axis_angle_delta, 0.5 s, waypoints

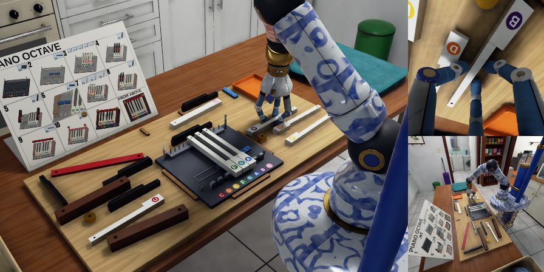R 455 -154 37, 0 1 -100, 100 1 0, 27, tips 0 -21 147, 19 11 147, -18 11 147. Base. Camera -248 689 765, 62 -51 -59, -64 -76 -2

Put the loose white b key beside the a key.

position: 0.0 0.0 -0.1; gripper: 1.6; thumb: 0.0 0.6 0.0; index: -0.6 -0.4 0.0; middle: 0.5 -0.3 0.0
base: 0.0 0.0 0.0
